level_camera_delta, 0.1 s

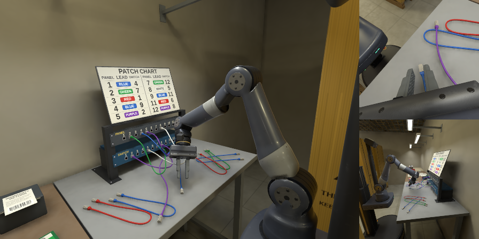R 0 384 660, -4 79 -62, -99 -14 -10, 22. Base. Camera 1298, -1 22 97, 100 3 0

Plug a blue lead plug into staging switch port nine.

R499508500500500500500 B500500500
